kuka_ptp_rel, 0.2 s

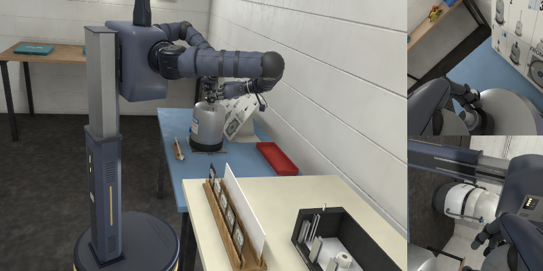R joints 102 50 -124 100 -15 73 -1, 400 -106 1043, 3 86 -50, -100 4 0, 15, tips 15 25 124, 16 68 125, 6 43 75, -10 40 66, -21 39 59. L joints 98 7 -109 103 80 -105 158, 458 38 992, 0 0 -100, -44 -90 0, 39, tips 14 -19 125, 24 -72 125, 6 -74 125, -10 -43 56, -22 -41 51. Torso joints 749. Base. Camera -510 -1206 1502, 55 72 -42, 82 -56 10

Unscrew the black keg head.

R: PTP_REL {A1 -0.01, A2 -0.12, A3 0.00, A4 0.08, A5 -0.01, A6 -0.19, A7 0.08}
R: GRIP(15.6)
L: PTP_REL {A1 2.54, A2 3.27, A3 -2.50, A4 7.79, A5 -8.33, A6 6.74, A7 -12.10}
L: GRIP(48.1)
L: SET_thumb({thumb_x 0.8, thumb_y 5.5, thumb_z 0.1})
L: SET_index({index_x 0.1, index_y -4.4, index_z 0.0})
L: SET_middle({middle_x 0.0, middle_y -3.6, middle_z 0.0})
L: SET_ring({ring_x 0.1, ring_y 1.3, ring_z 2.1})
L: SET_little({little_x -0.4, little_y 1.0, little_z 1.1})
